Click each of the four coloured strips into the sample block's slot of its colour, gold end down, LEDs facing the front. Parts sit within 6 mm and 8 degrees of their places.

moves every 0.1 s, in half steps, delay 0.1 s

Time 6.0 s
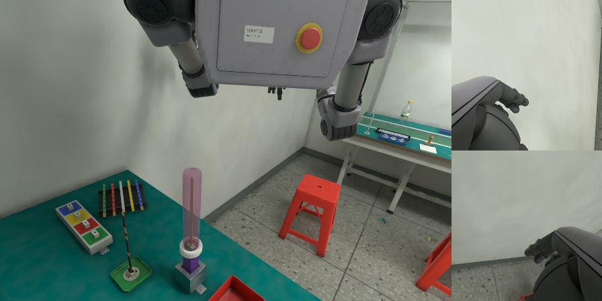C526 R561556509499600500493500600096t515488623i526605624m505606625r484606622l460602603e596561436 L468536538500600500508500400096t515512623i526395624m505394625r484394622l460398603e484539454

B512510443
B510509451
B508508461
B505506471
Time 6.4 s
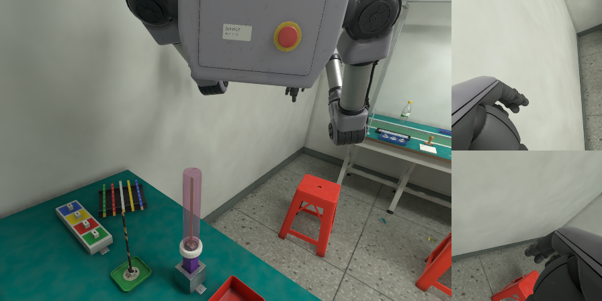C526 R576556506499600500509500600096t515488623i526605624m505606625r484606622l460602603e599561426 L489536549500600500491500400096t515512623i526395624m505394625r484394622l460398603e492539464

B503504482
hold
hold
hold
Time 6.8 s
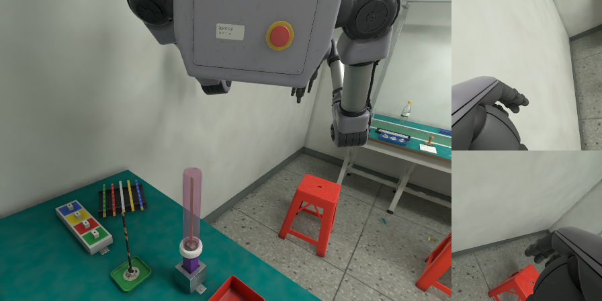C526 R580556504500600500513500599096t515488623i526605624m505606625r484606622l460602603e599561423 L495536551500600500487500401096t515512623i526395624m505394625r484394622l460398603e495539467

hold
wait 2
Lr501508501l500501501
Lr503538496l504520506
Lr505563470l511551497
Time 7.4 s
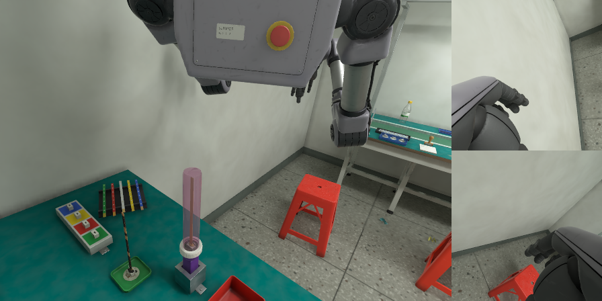C526 R579556504500600500513500599096t515488623i526605624m505606625r484606622l460602603e599561423 L495536551500600500487500401096t515512623i526395624m505394625r484399622l461399604e495539467

Lr504554450l512562470
Lr502528454l508541452
Lr500505473l502515463
Ll500501484
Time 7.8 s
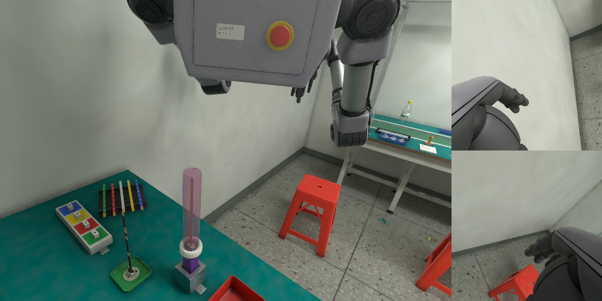C526 R579556504500600500513500599096t515488623i526605624m505606625r484606622l460602603e599561423 L495536551500600500487500401096t515512623i526395624m505394625r489461574l473464570e495539467

Lr500499495l500500495
L497502497506506498500t500497501i500503501m500503500l500499496
L492506490515518495500t500493501i499507501m500507500
L485514480521528493500t500490501i499510501m500510500
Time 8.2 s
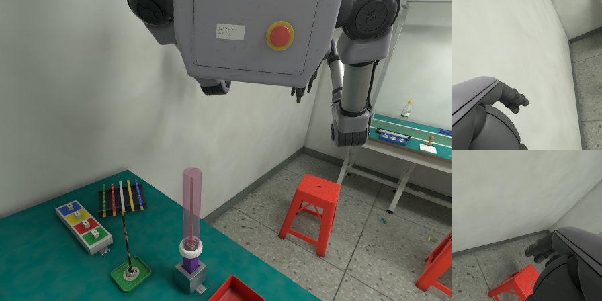C526 R580556504500600500513500599096t515488623i526605624m505606625r484606622l460602603e599561423 L494536551501600503484503401096t515511623i526396625m505395625r489460566l473463560e494540466

L478520471524530496500t500489501i499510500m500511500
L472526467525530500500t500490500i499509500m500511500
L469530462524530503500t500490500i499510500m500511500
L465534457523530505500t500489500i499511500m500511500
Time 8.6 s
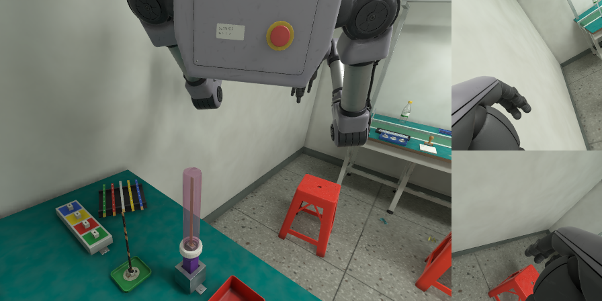C526 R580556504500600500513500599096t515488623i526605624m505606625r484606622l460602603e599561423 L490541546505598520463521410073t515498625i524409626m505409625r489460566l473462559e488550458

L464536453521530508500t500489500i499510500m500511500
L462540454521528512500t500489500i499510500m500511500
L459540452520528515500t500490500i499510500m500511500
L459542450516530518500t500491500i499511500m500511500
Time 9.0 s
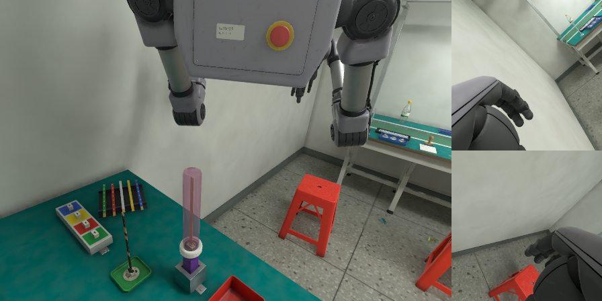C526 R580556504500600500513500599096t515488623i526605624m505606625r484606622l460602603e599561423 L482548536504594535443531424047t515485625i523422626m505423625r489460566l473462559e475562445

L458542449515530520500t500490500i499511500m500511500
L461542452511530522500t500490500i499507500m500510500
L461540452509530520500t500490500i499507500m500505500
L462540454507530521500t500496500m500504500
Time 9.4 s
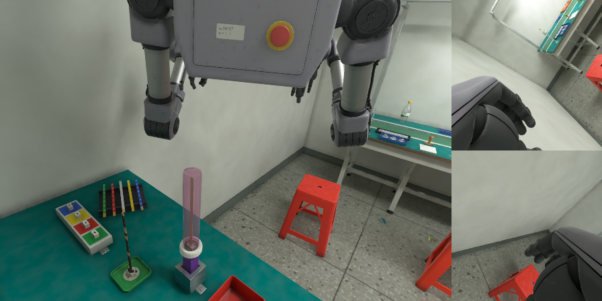C526 R579556504500600500513500599096t515488623i526605624m505606625r484606622l460602603e599561423 L473557526498590544423527442023t515473625i522434626m505436625r489460566l473462559e455568431

L459540452504532524500t500500499i500502500m500501500
L462540456501532523500t500495499i500504499m500504499r500500499
L460540456499532521500t500498500i500501500m500501500r500501500
L460540454497530522500
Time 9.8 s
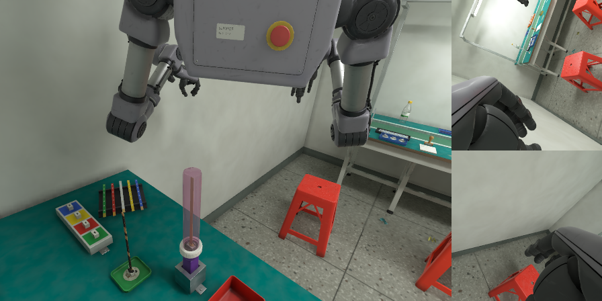C526 R579556504500600500513500599096t515488623i526605624m505606625r484606622l460602603e599561423 L465565517494588547409514462014t515468624i522439625m505439625r489460566l473462559e433566420

L457540453497532522500i500499500
L457542453494532519500
L455544452489532518500r500499500
L451548447487532517500
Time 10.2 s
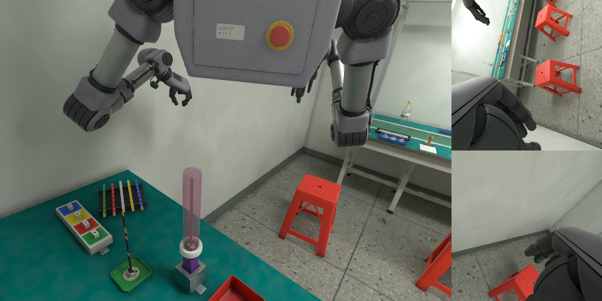C526 R579556504500600500513500599096t515488623i526605624m505606625r484606622l460602603e599561423 L454575505491589545401496487015t515468625i522438625m505439625r489460566l473462559e405552410

L450552445484532516500
L445554442481528513500
L442558439478526509500
L439560436475522506500
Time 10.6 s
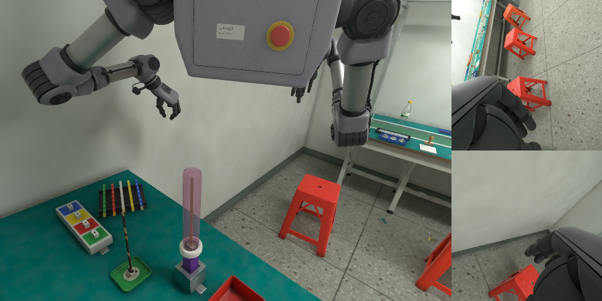C526 R579556504500600500513500599096t515488623i526605624m505606625r484606622l460602603e599561423 L443587492491593536401487510015t515468625i522438625m505439625r489460566l473462559e388533408

L438562434473514500500
L441560435474506498500
L439562436475500495500
L441562435479494492500
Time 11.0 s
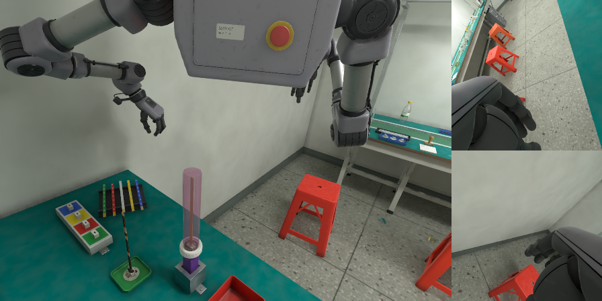C526 R579556504500600500513500599096t515488623i526605624m505606625r484606622l460602603e599561423 L432599479493598520402489518015t515468625i522438625m505439625r489460566l473462559e382521408

L441562437480488490500
L440562438482480491500
L441564437484474490500
L441564435487470492500
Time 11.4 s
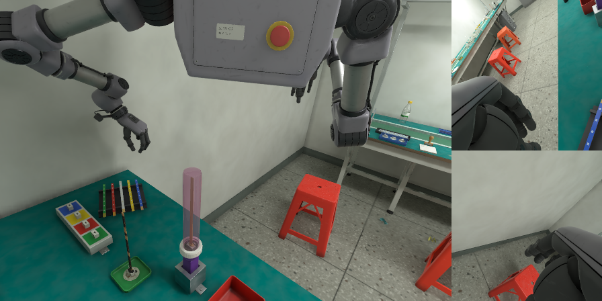C526 R579556504500600500513500599096t515488623i526605624m505606625r484606622l460602603e599561423 L418614464499600505400499506015t515468625i522438625m505439625r489460566l473462559e379513406

L443566435489466493500
L445566436494464494500
L447566440498462492500
L447568440499464496500
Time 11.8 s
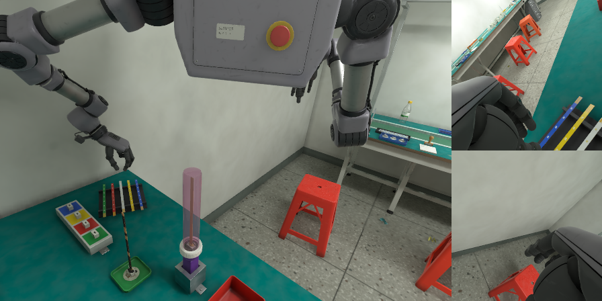C526 R579556504500600500513500599096t515488623i526605624m505606625r484606622l460602603e599561423 L408626452504600501401504483015t515468625i522438625m505439625r489460566l473462559e380516401

L447572442499468498500
L456568449500478500500
L466560461502488499500
L477546476
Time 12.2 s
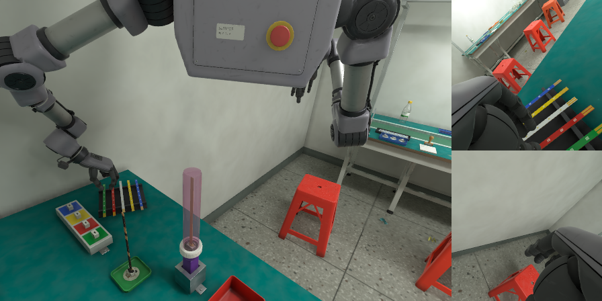C526 R580556504500600500513500599096t515488623i526605624m505606625r484606622l460602603e599561423 L397642439506600502407506463015t515468625i522438625m505439625r489460566l473462559e388529392

L487534487501498502500
L496520495
L499508498
hold
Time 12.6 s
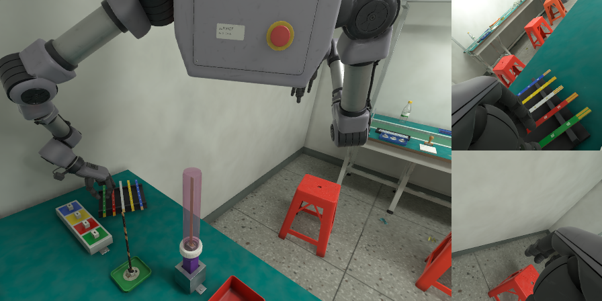C526 R580556504500600500513500599096t515488623i526605624m505606625r484606622l460602603e599561423 L395647438505600502408506462015t515468625i522438625m505439625r489460566l473462559e391533392

hold
hold
hold
L501514502
L503526501
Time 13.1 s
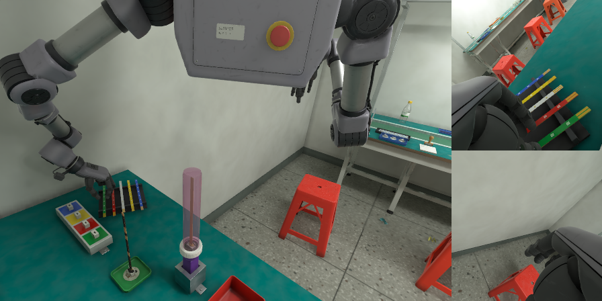C526 R579556504500600500513500599096t515488623i526605624m505606625r484606622l460602603e599561423 L395647438505600502408506462015t515468625i522438625m505439625r489460566l473462559e391533392

L504530501
L502524499
L500516500
L500510500
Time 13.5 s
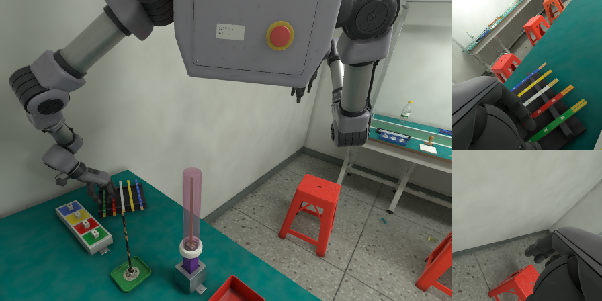C526 R579556504500600500513500599096t515488623i526605624m505606625r484606622l460602603e599561423 L396653438505600502408506462015t515468625i522438625m505439625r489460566l473462559e396540394

hold
L500502500
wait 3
Lt500496500i500504500m500504500
Lt500494500i500505500m500505500
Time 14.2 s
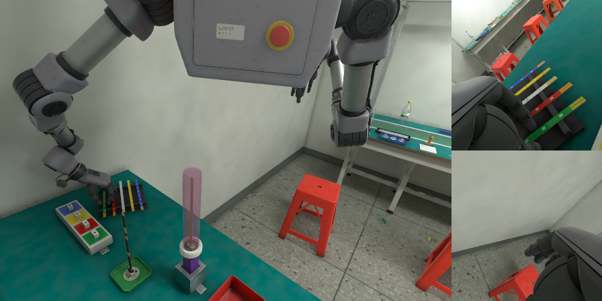C526 R579556504500600500513500599096t515488623i526605624m505606625r484606622l460602603e599561423 L396654438505600502408506462014t515468625i522438625m505439625r489460566l473462559e396541394

Li499505500m500505500
Lt500495500i499506500m500506500
Lt500498499i500502499m500501499
Lt501493497i500503498m500503498r500500499l500500499
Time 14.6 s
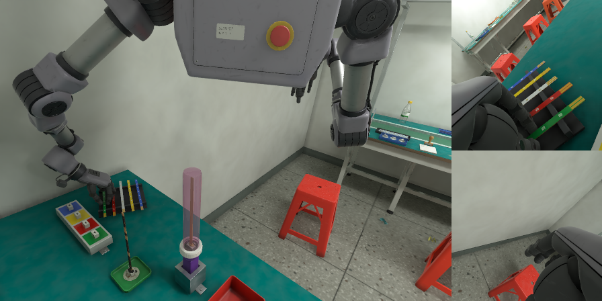C526 R579556504500600500513500599096t515488623i526605624m505606625r484606622l460602603e599561423 L396654438505600502408506462006t515465625i521443626m505444626r489460566l473462559e396541394

Lt501488496i500504498m500504497r500500497l500500497
hold
Lr500500497
Lt501491497i500506498r500500497l500500498
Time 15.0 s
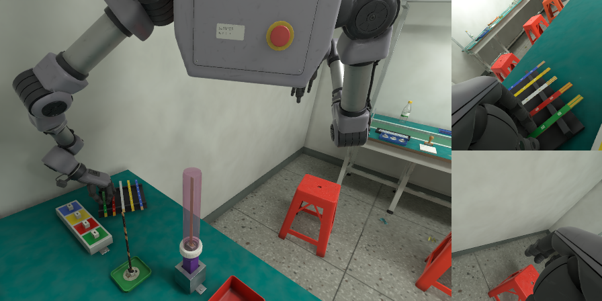C526 R579556504500600500513500599096t515488623i526605624m505606625r484606622l460602603e599561423 L396654438505600502408506462005t515463624i521442626m505444625r489460564l473462557e396541394

Ll500500498
Lr500500497l500500498
Lr500500497l500499498
L500496500t501487495i499507497m500506497l500499498
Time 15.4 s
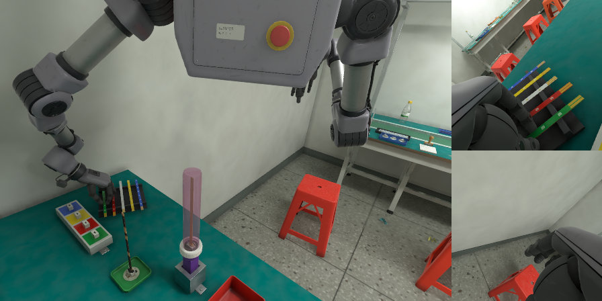C526 R579556504500600500513500599096t515488623i526605624m505606625r484606622l460602603e599561423 L396654438505600502408506462005t515463624i521443625m505444625r489460560l473462554e396541394

L500488500t501486495r500499497l500499498
L501476497496504501500l500499498
L503464495489508504500
L508456491482512508500r500499499l500499499
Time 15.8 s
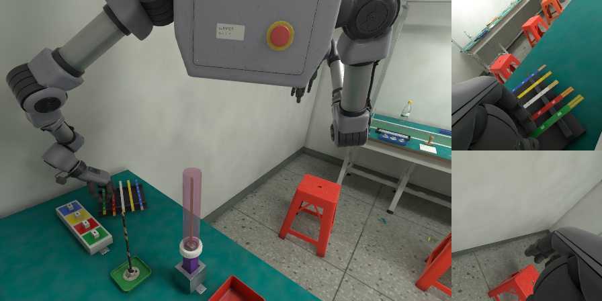C526 R579556504500600500513500599096t515488623i526605624m505606625r484606622l460602603e599561423 L396651437504600500407504464004t515463624i521443625m505444625r488459557l473461552e394538393

L513456487477518512500
L516462484474522517500
L518466484473522521500
L517468482477520526500
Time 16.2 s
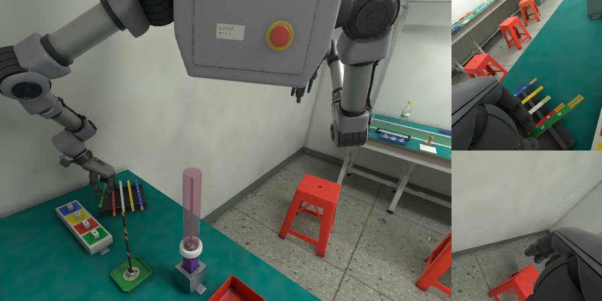C526 R579556504500600500513500599096t515488623i526605624m505606625r484606622l460602603e599561423 L398642434493598483403489477004t515463624i521443625m505444625r488458556l472460551e389530391

L518470479480516530500
L518472477486512534500
L520476477491504537500
L519478475493496538500
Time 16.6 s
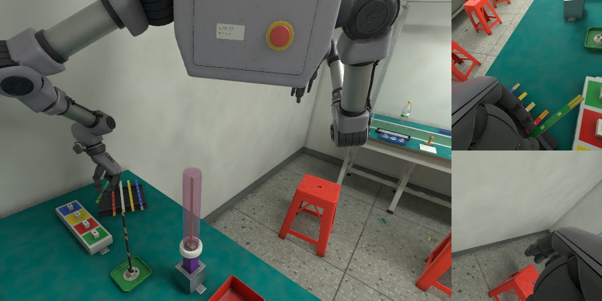C526 R579556504500600500513500599096t515488623i526605624m505606625r484606622l460602603e599561423 L401635429469591473407465490004t515463624i521443625m505444625r488458556l472460551e388527386

L516480478497488537500
L512482479504482537500
L511486482507478534500
L511488482506476532500
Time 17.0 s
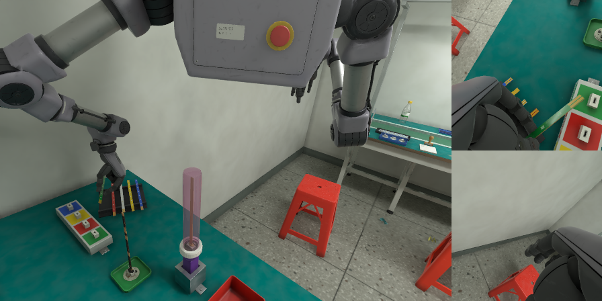C526 R579556504500600500513500599096t515488623i526605624m505606625r484606622l460602603e599561423 L404631424449580468420442481004t515463624i521443625m505444625r488458556l472460551e394530376

L510490484507474529500
L510490484509472527500
L508492485509470527500
L506492487508472525500
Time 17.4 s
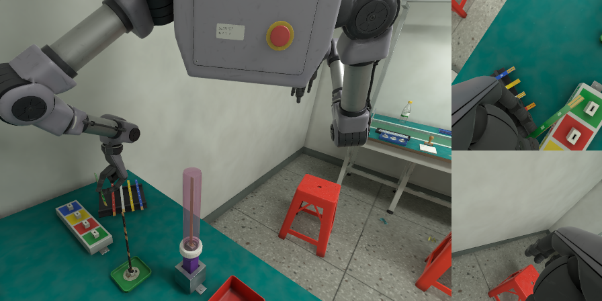C526 R579556504500600500513500599096t515488623i526605624m505606625r484606622l460602603e599561423 L405628420441571461440429463004t515463624i521443625m505444625r488458556l472460551e404534366

L506494487510472524500
L506494487510472524500
L506496487508470525500
L505496490509470527500
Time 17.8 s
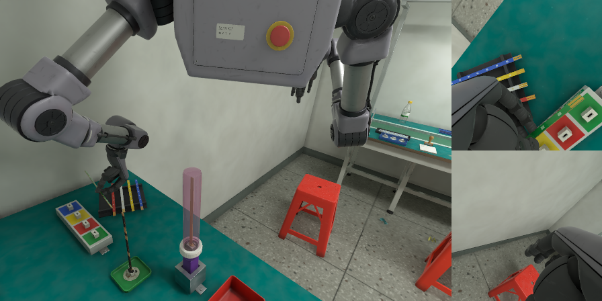C526 R580556504500600500513500599096t515488623i526605624m505606625r484606622l460602603e599561423 L407626417438563453462424447004t515463624i521443625m505444625r488458556l472460551e415539359

L504494488509470527500
L506494485509472527500
L504496488509474527500
L504496488509474527500
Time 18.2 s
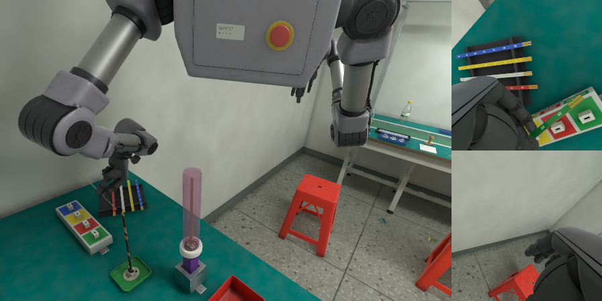C526 R579556504500600500513500599096t515488623i526605624m505606625r484606622l460602603e599561423 L407625414439555443490423437004t515463624i521443625m505444625r488458556l472460551e427544356

L503496489507474529500
L502498487506476530500
L504498486506476532500
L503498484507478534500t503487496r500499500l500499499
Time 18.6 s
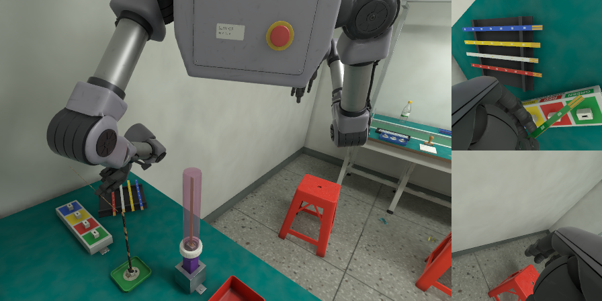C526 R579556504500600500513500599096t515488623i526605624m505606625r484606622l460602603e599561423 L408624411440544433522429433004t515463624i521443625m505444625r488458556l472460551e441550356

L501498485507480534500
L501498485505482534500
L501500485504486537500
L503502484504488539500
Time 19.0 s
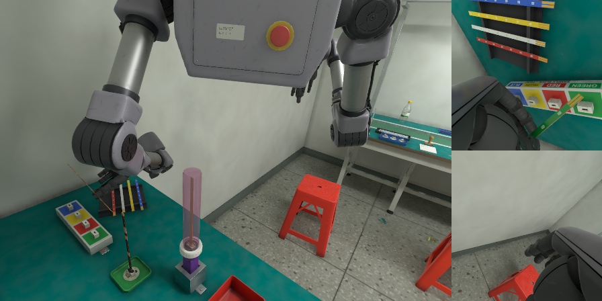C526 R579556504500600500513500599096t515488623i526605624m505606625r484606622l460602603e599561423 L409623408440533427545439435004t516463624i521443625m505444625r488457556l472459550e447552357

L503502482502492539500
L500502481502496539500
L498504480502500539500
L496506476502504537500t501487495
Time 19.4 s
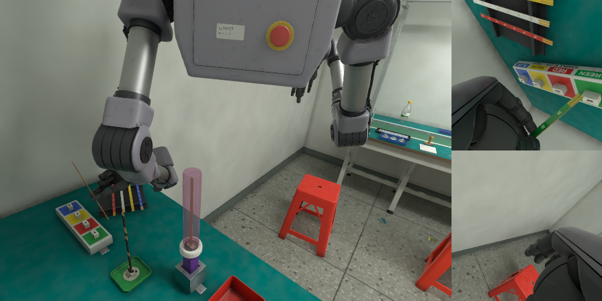C526 R579556504500600500513500599096t515488623i526605624m505606625r484606622l460602603e599561423 L409623404437518425563456436004t516463624i521443625m505444625r488457556l472459550e454555360

L494508475499508536500
L492508475500508525500
L489510478499504511500
L490508482
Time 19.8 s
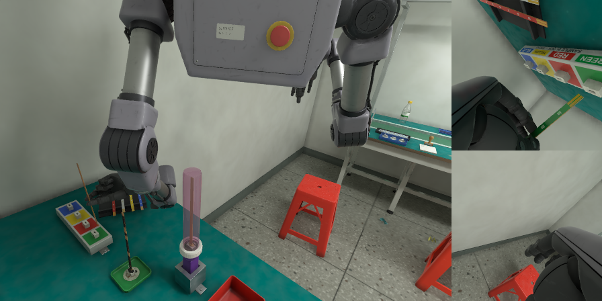C526 R580556504500600500513500599096t515488623i526605624m505606625r484606622l460602603e599561423 L407624399431503428568471433004t516463624i521443625m505444625r488457556l472459550e456557362

hold
L499500498500500500500
hold
hold
hold
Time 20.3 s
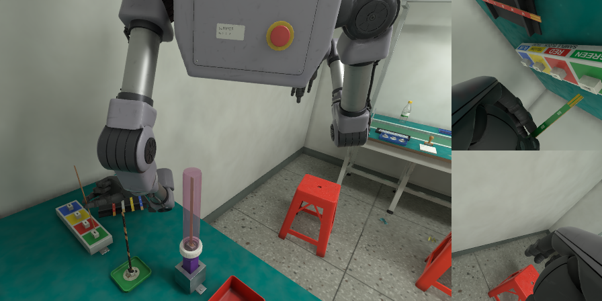C526 R579556504500600500513500599096t515488623i526605624m505606625r484606622l460602603e599561423 L406625397431503428568471433004t516463624i521443625m505444625r488457556l472459550e455556361

L498506501
L497512499498498501500
L497514499t500487496
L500512500
L500508500
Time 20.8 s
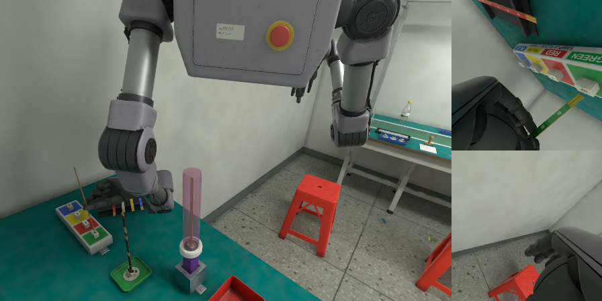C526 R579556504500600500513500599096t515488623i526605624m505606625r484606622l460602603e599561423 L406627397431502427569470434004t515463624i521443625m505444625r488457556l472459550e455558363

L500506500
L497504503
L495502504501500502500
L502504499508500510500
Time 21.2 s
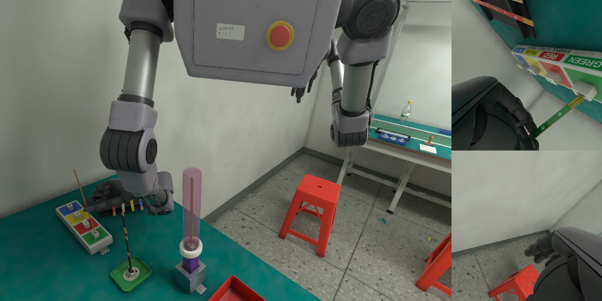C526 R580556504500600500513500599096t515488623i526605624m505606625r484606622l460602603e599561423 L406628397431502427569470434004t515463624i521443625m505444625r488457556l472459550e455558364

L510504492513500515500
L510504492510500511500
hold
L500500500
